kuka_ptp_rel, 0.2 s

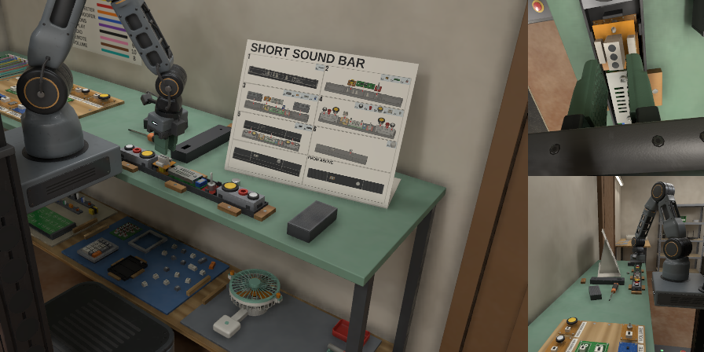R joints 43 15 139 13 33 -146, 274 -170 86, -1 17 -98, 100 3 0, 21. Torso joints 483. Base. Camera -635 -1152 695, 72 52 -46, 60 -80 4

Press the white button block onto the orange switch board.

PTP_REL {A1 0.03, A2 -0.70, A3 0.04, A4 -0.22, A5 0.65, A6 0.23}
